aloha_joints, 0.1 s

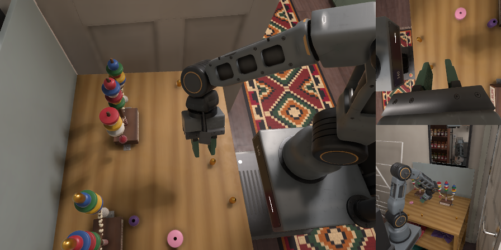R joints 20 10 124 35 67 45, 385 -16 151, -5 58 -81, 100 8 0, 30. Torso joints 429. Base. Camera 478 187 716, -9 -43 -90, -99 9 6
[0.358, 0.175, 2.167, 0.609, 1.175, 0.780, 0.32, 0.429, 0.000, 0.000, 0.000]

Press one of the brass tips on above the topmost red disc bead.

[0.295, 0.194, 2.221, 0.606, 1.183, 0.669, 0.32, 0.429, 0.000, 0.000, 0.000]
